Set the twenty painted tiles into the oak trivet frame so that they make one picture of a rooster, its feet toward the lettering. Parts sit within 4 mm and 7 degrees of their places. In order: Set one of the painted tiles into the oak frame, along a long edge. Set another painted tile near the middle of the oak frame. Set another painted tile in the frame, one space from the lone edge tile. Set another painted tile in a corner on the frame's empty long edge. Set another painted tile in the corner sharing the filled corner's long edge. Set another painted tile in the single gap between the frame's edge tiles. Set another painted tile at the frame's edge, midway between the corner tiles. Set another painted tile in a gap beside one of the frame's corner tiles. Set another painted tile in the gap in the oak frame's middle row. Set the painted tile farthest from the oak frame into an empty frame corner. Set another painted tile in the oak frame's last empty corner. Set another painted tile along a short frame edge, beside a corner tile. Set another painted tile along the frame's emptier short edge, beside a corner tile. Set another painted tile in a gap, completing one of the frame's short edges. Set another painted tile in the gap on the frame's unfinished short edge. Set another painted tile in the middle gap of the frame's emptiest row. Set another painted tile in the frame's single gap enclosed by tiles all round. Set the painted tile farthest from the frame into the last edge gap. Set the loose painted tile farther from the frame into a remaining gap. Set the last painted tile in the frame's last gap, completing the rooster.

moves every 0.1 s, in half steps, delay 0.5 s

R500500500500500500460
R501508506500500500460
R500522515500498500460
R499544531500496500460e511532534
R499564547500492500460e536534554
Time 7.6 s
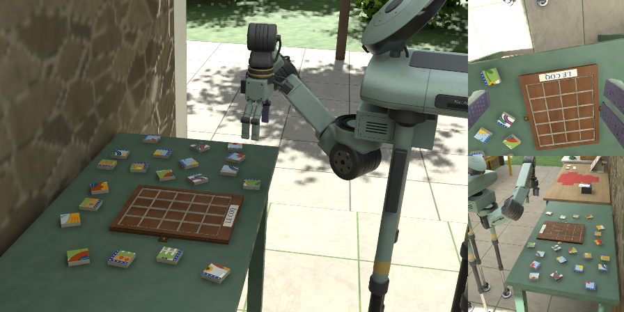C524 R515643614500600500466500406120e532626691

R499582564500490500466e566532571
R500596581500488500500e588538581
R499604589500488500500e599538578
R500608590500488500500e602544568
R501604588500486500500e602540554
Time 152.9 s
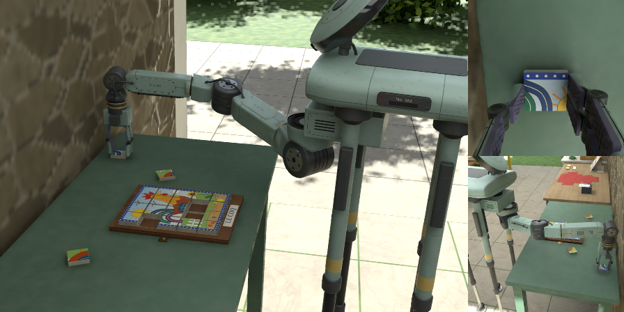C524 R406702714500600500599500488049e495650702

R507448481500488500500
R512444468500474500500
R520454447500458500500
R528464426500442500500
R531476409499430498500e526490514
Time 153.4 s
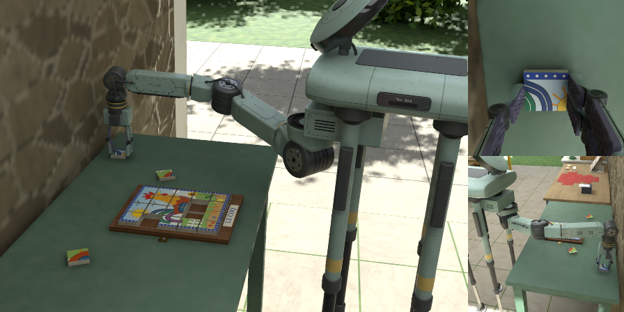C524 R406700714500600500599500489049e495648702

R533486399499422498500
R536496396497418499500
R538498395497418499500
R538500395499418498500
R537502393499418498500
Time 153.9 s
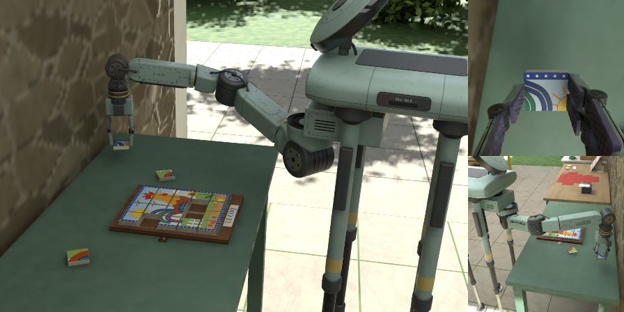C524 R411688700499600501597500526049e500641704

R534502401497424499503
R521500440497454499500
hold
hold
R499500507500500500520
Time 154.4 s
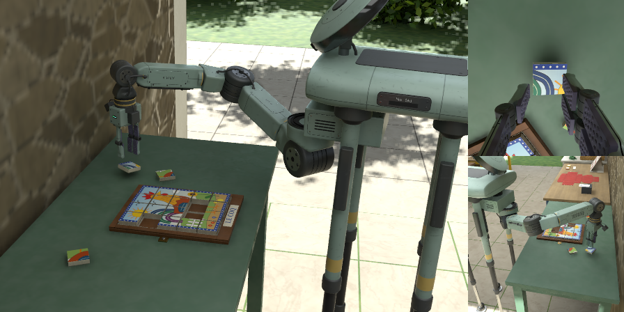C524 R420687671500600501552499586039e502641705

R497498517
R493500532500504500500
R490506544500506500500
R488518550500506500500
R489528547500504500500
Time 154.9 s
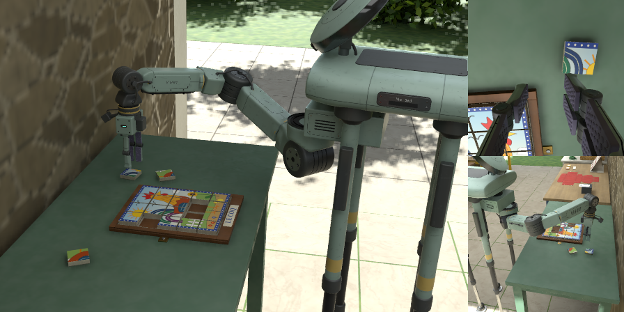C524 R424687661500600500526500597043e501642705

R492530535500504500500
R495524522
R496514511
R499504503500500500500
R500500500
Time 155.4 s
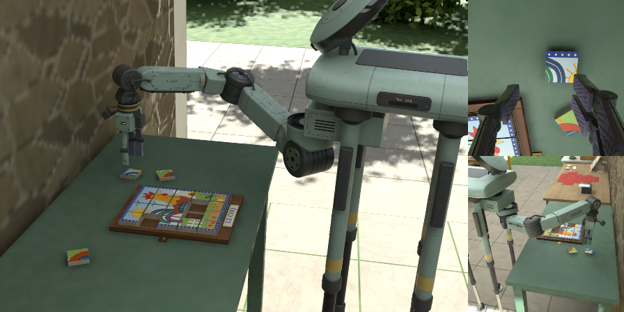C524 R421689671500600500529500596063e503644707

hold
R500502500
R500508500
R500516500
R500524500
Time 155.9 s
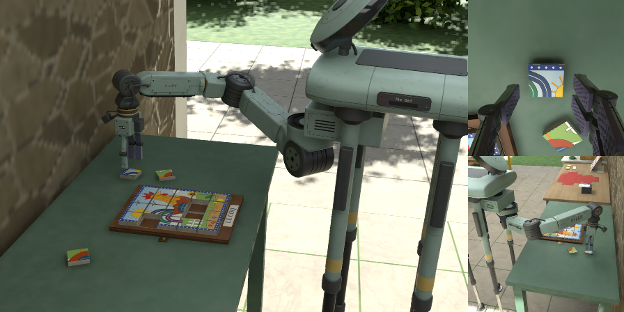C524 R420693675500600500531500595063e504646708

R500528500
R500526500
R498522501
R498514501
R500508500500500500480
R500504500
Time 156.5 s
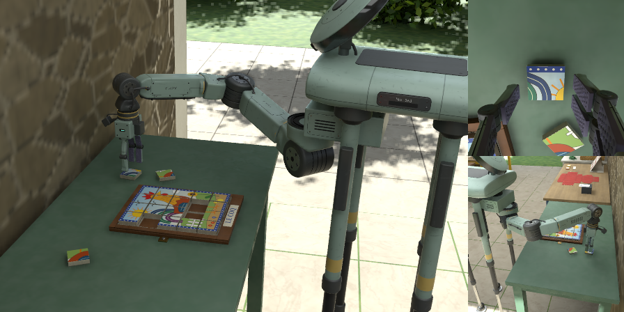C524 R420697676500600500531500595063e504648709

R500504500
hold
hold
R501486497
R502468495500498500500
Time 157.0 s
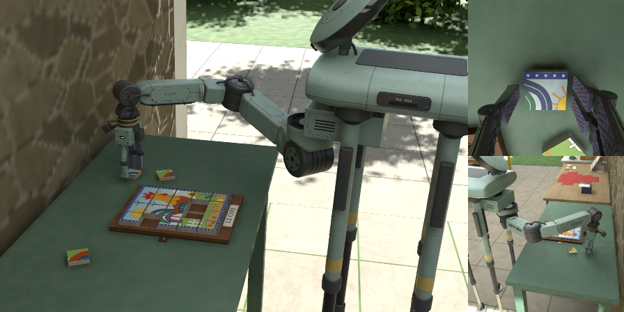C524 R420702676500600500531500595059e504650709

R505454482500488500490
R512450464500476500500
R520458438500462500500
R526468418500448500500
R532482402500436500500
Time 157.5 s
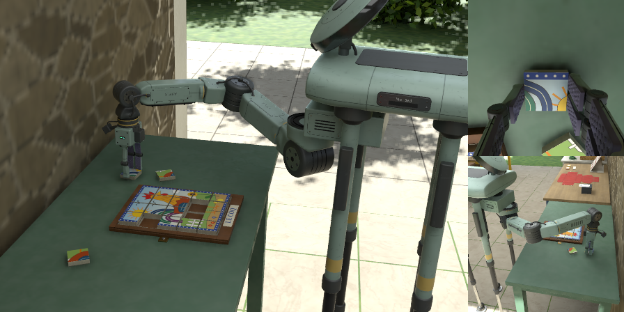C524 R420700675500600500530500595049e504648709

R535490389499428498500
R538496386499428498500
R539498383499426498500
R537504384500426500500
R535508385498426501500
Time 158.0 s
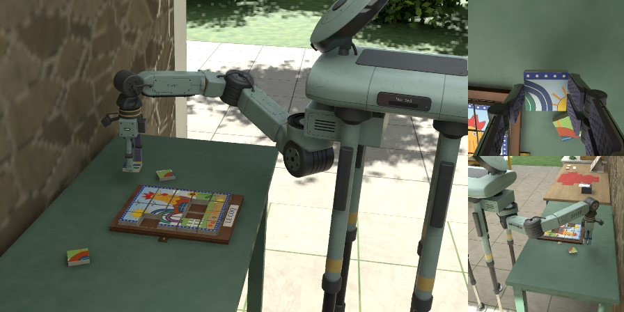C524 R425689660500600500496500600049e501644705

R536512387497428499500
R536516387499428498500e446522445
R530520403500438500500
R525520420498450501500
R518514448498466501500
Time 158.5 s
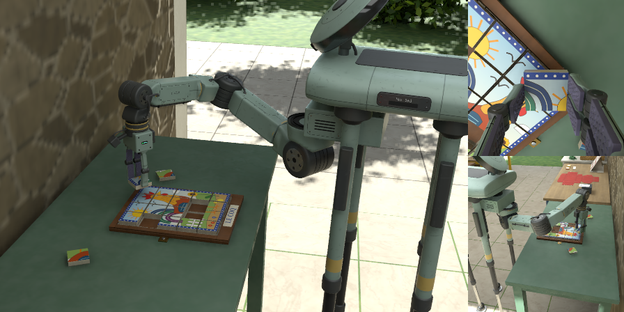C524 R435689628500600501433499574049e490645696

R510510469499480498500
R506506484499490498500
hold
hold
hold
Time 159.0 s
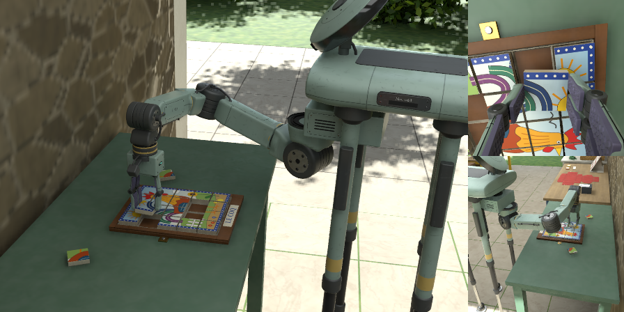C524 R443694602500600500403500525049e478649683

R498506501
R498512501
R498514501
R498512501
R500510500
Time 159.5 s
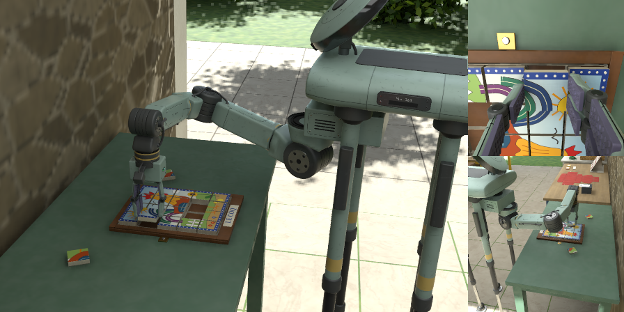C524 R444695599500600500402500518049e477650681

R500506500500500500510
R500502500500500500508
hold
hold
hold
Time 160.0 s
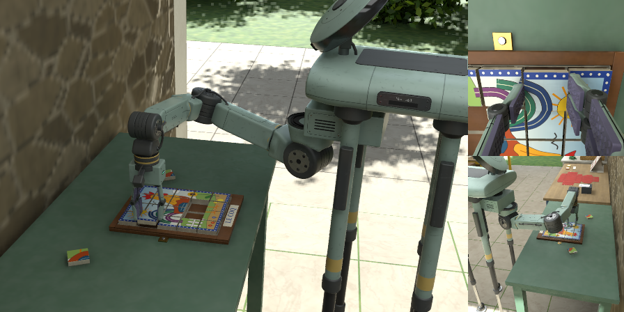C524 R444698599500600500402500519049e477651682

hold
R500492500
R497482497500500500506
R487476486500496500500
R473474470500490500500
R453478451501484502500
R437484434501478502500
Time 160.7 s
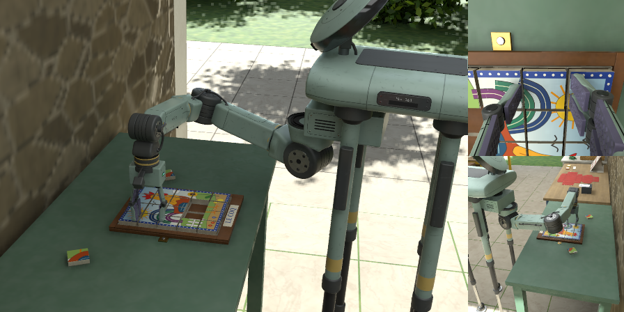C524 R444698599500600500402500519057e477651682

R423494419500472500500
R415504411500470500500
R413512406499468503500
R417518410499470503500
R424522420499472503500
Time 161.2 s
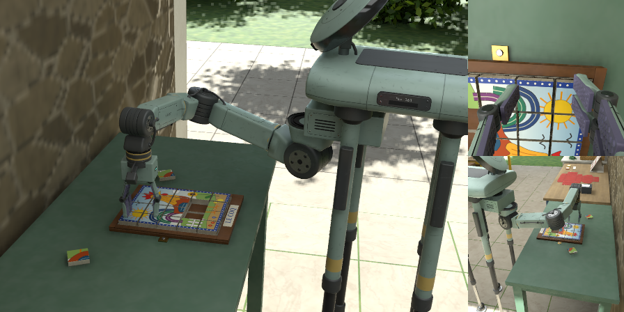C524 R436692591500600500400500510063e472648669

R438522436499478503500
R458516456499484503500
R475512474500490504500
R486506489
hold
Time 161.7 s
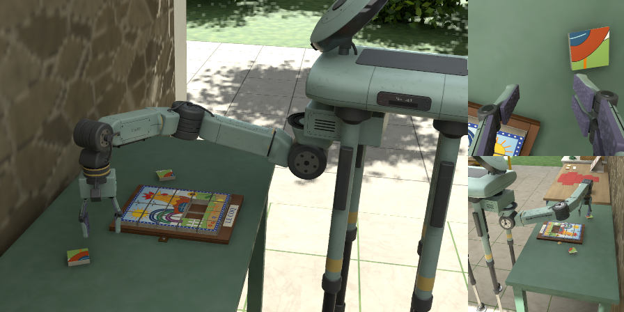C524 R413694568501600500402501482063e465651636

hold
hold
R500508500
R499516498
R499520498
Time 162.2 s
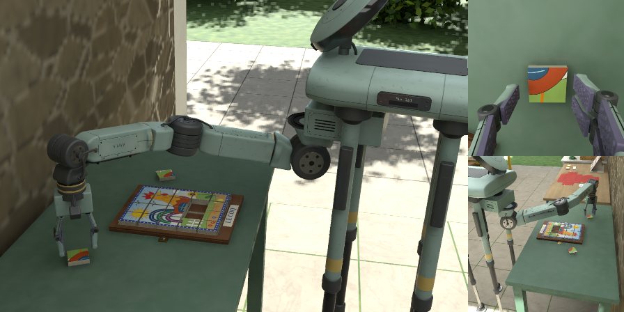C524 R405697559500600500404500471063e465652625

R500518500
R500512500
R500506500500500500480
R500504500
hold
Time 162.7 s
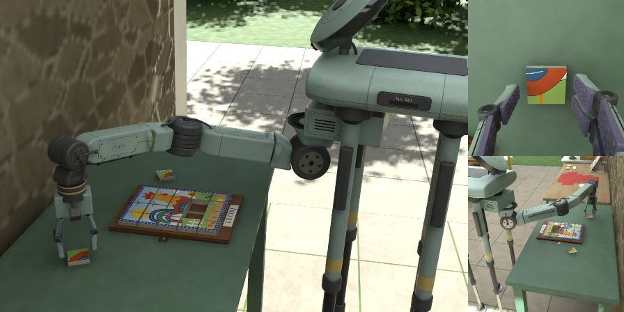C524 R405699559500600500404500472063e465654625

hold
hold
R500484500
R503466503500502500500
R515452513500512500490
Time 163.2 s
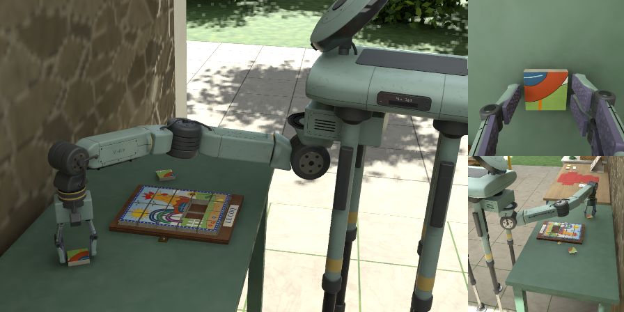C524 R405702559500600500404500471053e465655626

R530450526500524500500
R548456542499540498500
R567466560499556498500
R579480572499566498500
R588488581501574497500e518490617
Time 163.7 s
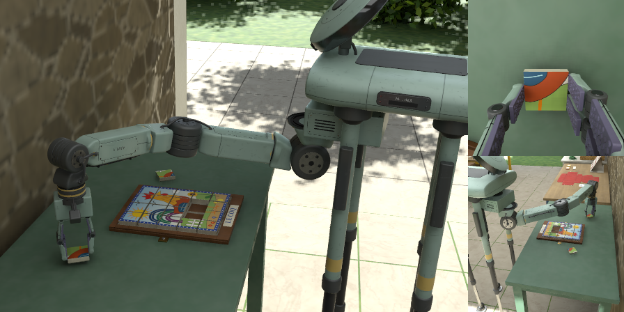C524 R406697560500600500404500473049e465652627

R590494582500578496500
R592498581500578496500
R592500581501576497500
R595500582501578497500
R592504581498578496500
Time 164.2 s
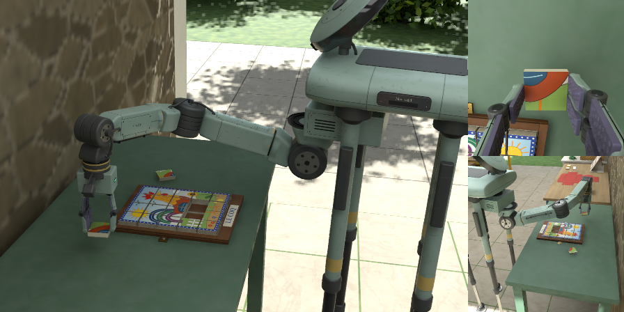C524 R422688574498600500402498521049e468646654

R591508579498578496500
R590514580501576497500
R589518578501574497500
R581522571501568497500
R563520557499554498500e565498556
